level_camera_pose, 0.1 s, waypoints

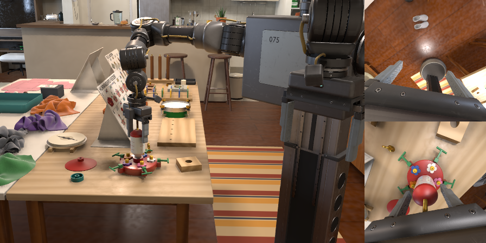R -156 468 1260, 0 100 -1, 71 0 -70, 74. L 238 227 593, 0 100 0, -69 0 72, 110. Base. Camera 597, 0 31 95, 100 -2 0
R461617565500600499571500430074 L560557398500600500431500572110 B500500500

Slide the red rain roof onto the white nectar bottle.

R461607565499600500572500430074
